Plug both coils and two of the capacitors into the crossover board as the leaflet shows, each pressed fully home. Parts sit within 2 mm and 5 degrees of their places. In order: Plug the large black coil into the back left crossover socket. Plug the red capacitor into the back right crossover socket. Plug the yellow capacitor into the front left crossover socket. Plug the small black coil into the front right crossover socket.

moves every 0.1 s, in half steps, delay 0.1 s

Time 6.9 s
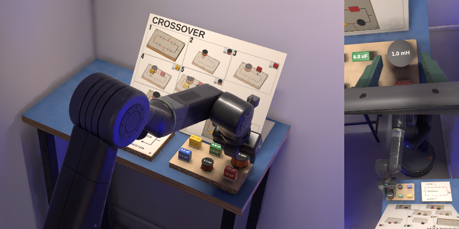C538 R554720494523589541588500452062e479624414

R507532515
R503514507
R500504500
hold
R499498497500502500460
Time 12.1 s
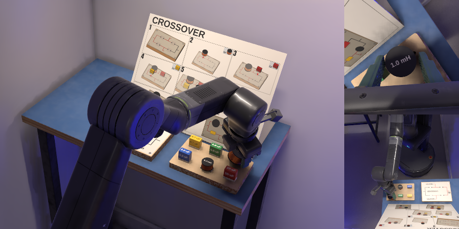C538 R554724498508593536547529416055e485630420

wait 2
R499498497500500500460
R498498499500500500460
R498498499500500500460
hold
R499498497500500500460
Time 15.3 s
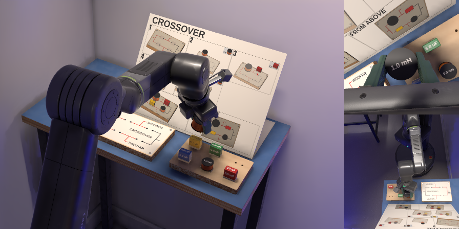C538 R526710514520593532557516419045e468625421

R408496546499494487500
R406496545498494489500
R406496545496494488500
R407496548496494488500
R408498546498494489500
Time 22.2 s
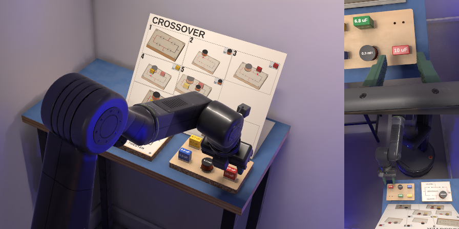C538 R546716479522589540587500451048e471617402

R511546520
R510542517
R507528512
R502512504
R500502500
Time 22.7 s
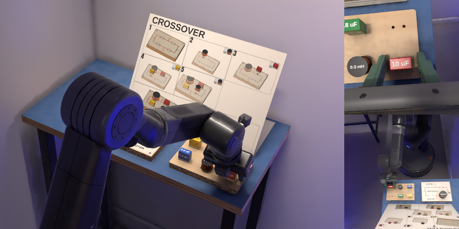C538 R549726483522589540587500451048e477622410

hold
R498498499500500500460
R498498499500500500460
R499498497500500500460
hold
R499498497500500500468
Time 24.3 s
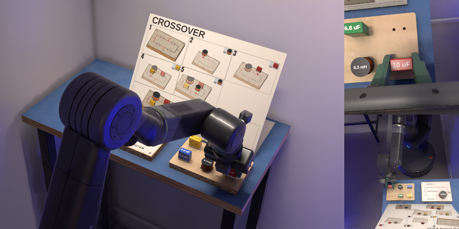C538 R549722483522589539587500451031e476621409

R467440523
R452460538
R437480554
R424490565
R419498568
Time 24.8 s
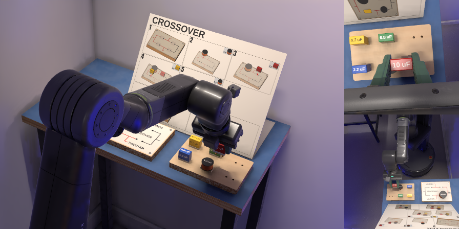C538 R539710492522589539587500451031e469618407

R417498569
R417498569
R417498569
R419498568
R420500567
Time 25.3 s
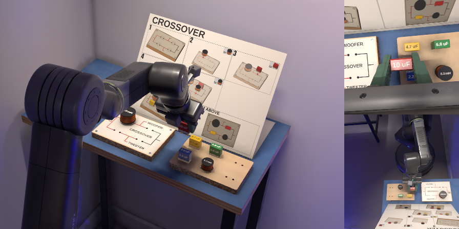C538 R516710511522589539587500451031e461620415

R425504563
R430512556
R447528542
R466542528
R484542513
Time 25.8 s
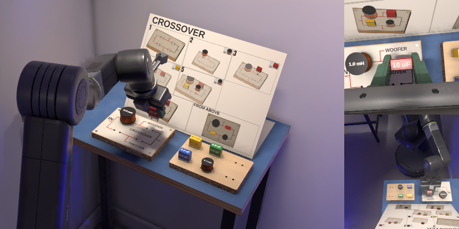C538 R498713527522589539587500451031e455625424

R492534504
R498518499
R499506497
hold
hold
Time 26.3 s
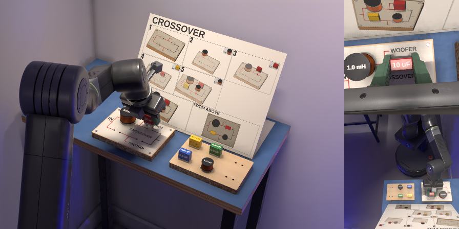C538 R495721529522589539587500451031e455627428

R501504498
R501512498
R501514498
R499512497
R499512497
R499514497
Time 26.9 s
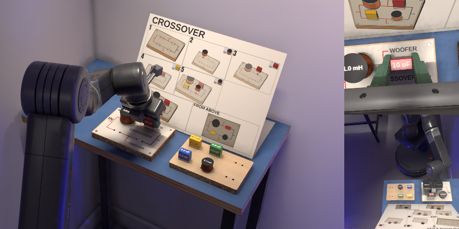C538 R495724529522589539587500451031e455628430

R499516497
R499516497
R499516497
hold
hold
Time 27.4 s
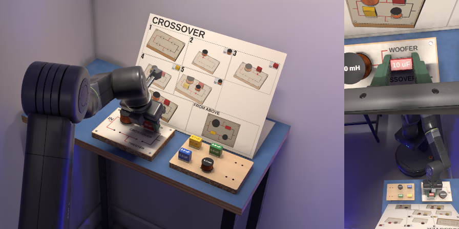C538 R495726530522589540587500451031e455628430

hold
R499502497
R499496497
hold
hold
hold
hold
R499496497500500500517
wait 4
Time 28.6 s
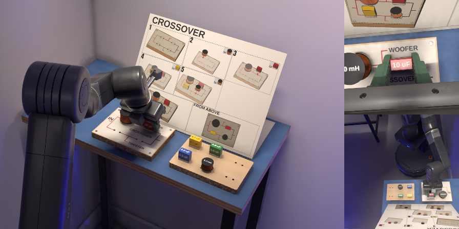C538 R495726530522589539587500451031e455628430

hold
hold
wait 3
R497482491
R492462483
R488442472
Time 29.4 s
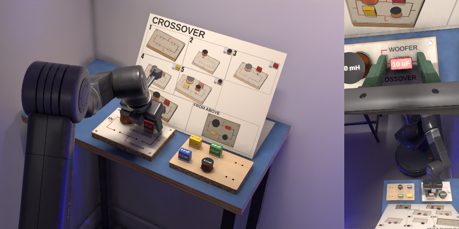C538 R495725529522589539587500451048e455628429

R490432464
R505436460
R527452458
R553474454
R575486450
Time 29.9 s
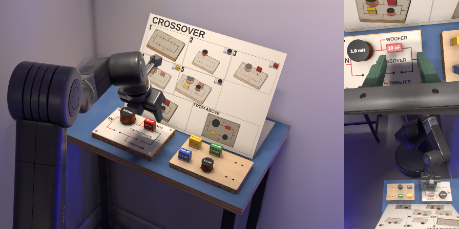C538 R496709520522589539587500451048e454620417

R587496451
R589502452
R579512462501500498500
R563520475
R543526491
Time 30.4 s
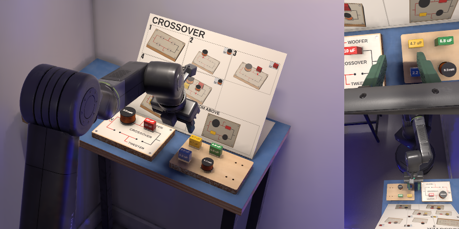C538 R518709508522589540587500451048e461619412

R523524501
R509514501
hold
R499498497
hold
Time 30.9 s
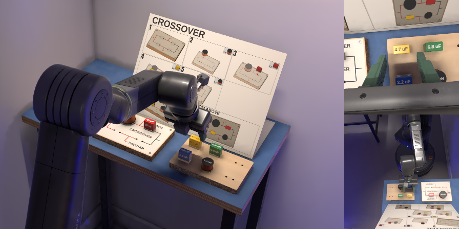C538 R524714508522589540587500451048e465621415

hold
hold
R502510504
R507526512
R510542517
R512546518
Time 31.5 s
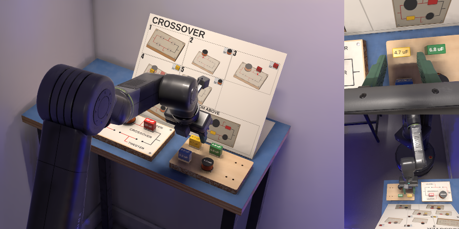C538 R525718509522589540587500451048e466622417

R509538516
R507526512
R502514504
hold
R499498497
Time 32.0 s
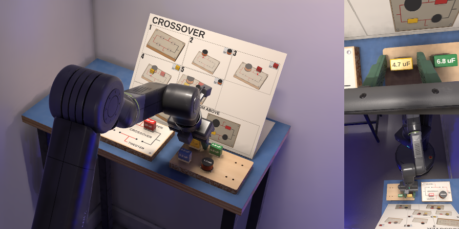C538 R527727513522589540587500451048e469627424

R499498497500500500460
R499498497500500500460
R499498497500500500460
R498498499500498500462
hold
R499498497
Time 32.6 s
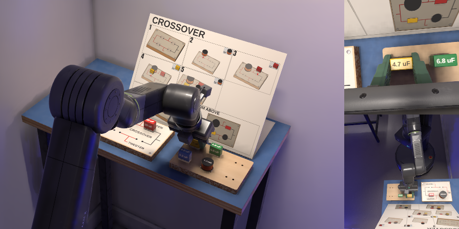C538 R527727513522589540588500452031e469627424

hold
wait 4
R499480497
R498460499
R493438500
R482430502
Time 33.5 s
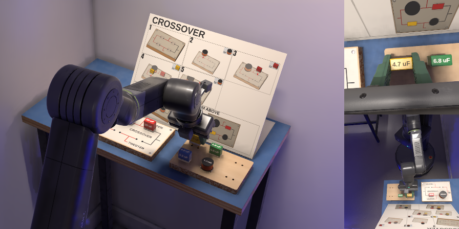C538 R527721513522589540588500452031e468626422

R462440506
R443458512
R423478517
R406490521
R399496523
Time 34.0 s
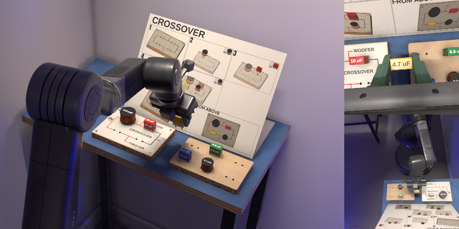C538 R512710516522589540588500452031e461622418

R398498522
R398498522
R398500522
R405506522
R417514518
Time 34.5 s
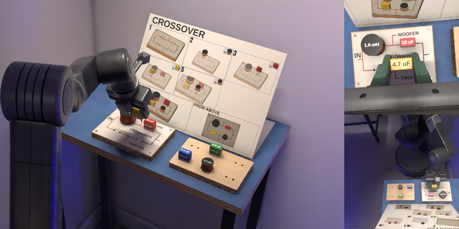C538 R485710523522589540588499452031e451621418

R438530513
R458542508
R479542503
R493534500
R498518499
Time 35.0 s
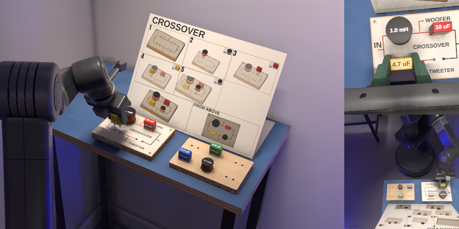C538 R472719526522589540588500452031e445623422

hold
hold
R499506497500502500500
R501512498
R501514498
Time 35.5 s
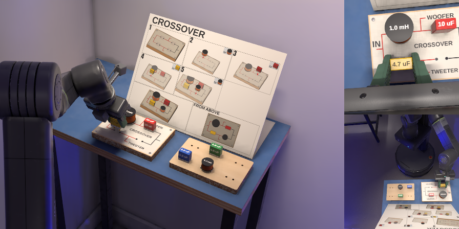C538 R472722526522589540587500451031e445624424

R501512498
R499512497
R499514497
R499516497
R499518497
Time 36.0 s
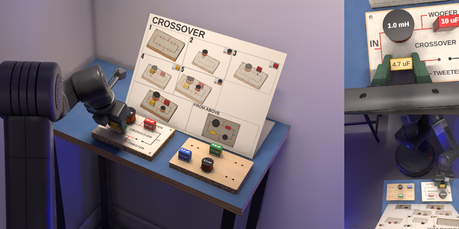C538 R472725526523589540587500451031e445625425

hold
hold
hold
R499502497
R499498497
R499496497
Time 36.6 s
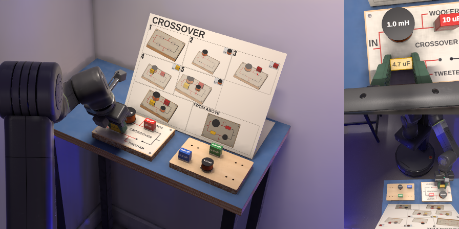C538 R472726526523589540587500451031e445625426

R499496497499500502500
hold
hold
R499496497500500500517
hold
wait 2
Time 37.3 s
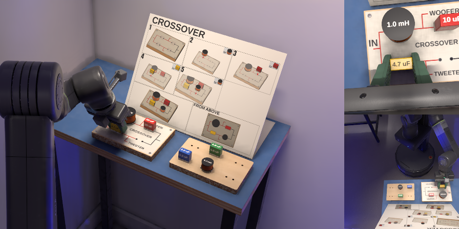C538 R472726526522589539587500451031e445625426

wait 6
R501500498
hold
hold
hold
R497482491
R492462483
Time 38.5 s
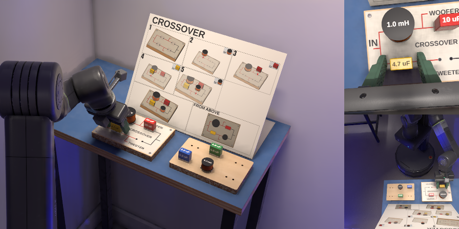C538 R472726526522589539587500451048e445625426

R488442472
R490432464
R507436458
R528452456
R556472454
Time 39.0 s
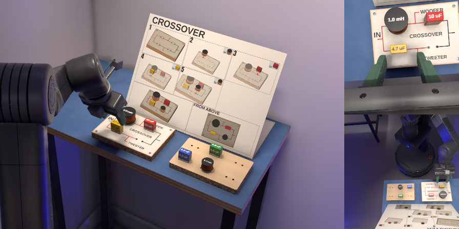C538 R471712519522589539587500451048e445619414

R575488450
R588496446
R592498444
R593498445
R595500446
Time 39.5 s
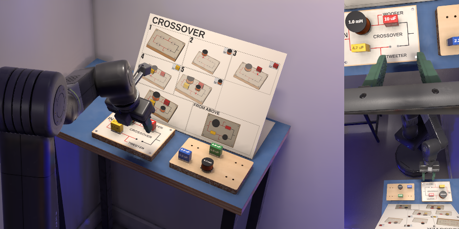C538 R491708505522589539587500451048e451615404

R594498448
R592498447
R591500446497500501500
R589502447
R579510459
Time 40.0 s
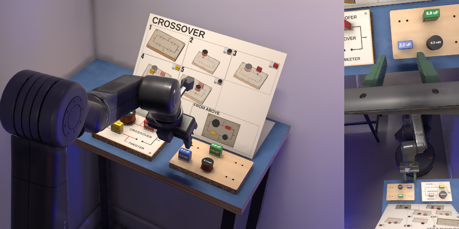C538 R516708491521590539588500452048e458614399

R563520475
R541526489
R523526501
R508514503
hold
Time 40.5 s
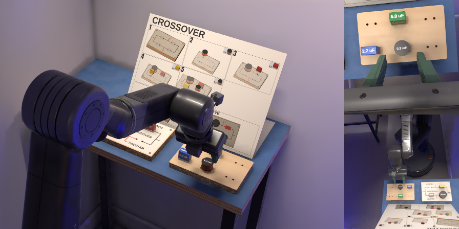C538 R531714486521590538588500452048e465616402

R499498497
hold
R500502500
R502512504
R505526511
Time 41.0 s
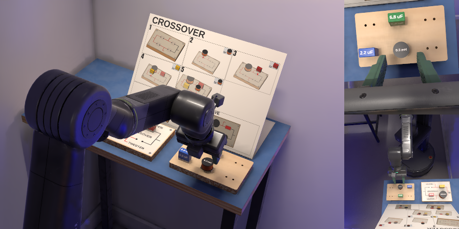C538 R531715486521590538587500452048e465616403

R509540516
R511546520
R510540517
R508528510
R503514502
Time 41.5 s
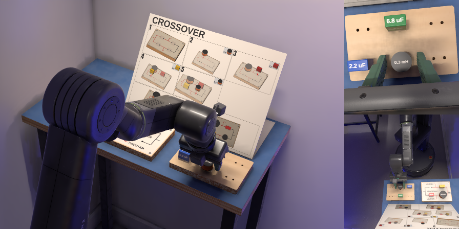C538 R534725491521590538587500452048e470620411

hold
hold
R498498499500500500460
R498498499500500500460
R499498497501500498460
hold
